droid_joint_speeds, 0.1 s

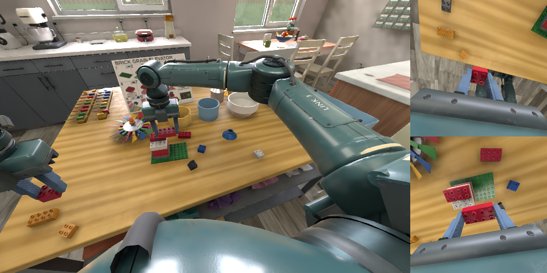R joints 96 12 -96 72 97 -87 66, 525 -28 948, -1 0 -100, -12 -99 0, 63. L joints 122 62 -112 126 104 -87 62, 357 247 1000, 1 1 -100, 3 -100 -1, 30. Torso joints 366. Base. Head -20 44. Camera 107 -28 1298, 68 -25 -69, -34 -94 0

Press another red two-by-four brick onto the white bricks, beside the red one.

[-0.05, -0.40, 0.03, -0.45, -0.02, -0.06, 0.02, 0.52, 0.00, 0.00, 0.00, 0.00, 0.00, 0.00, 0.01, 1.00, 0.000, 0.000, 0.000, 0.00, 0.00, 0.00]
